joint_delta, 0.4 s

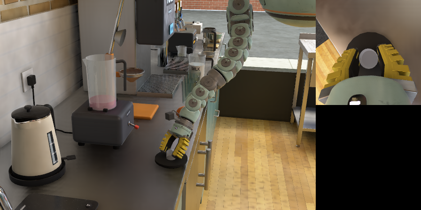R joints 1 -3 -23 11 -13 -7 -64, 430 346 40, 33 58 -75, 87 -49 1, 32. Torso joints 941. Camera 226 1534 663, 19 -92 -35, -98 -21 0

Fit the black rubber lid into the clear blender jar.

R431469420574379443487493
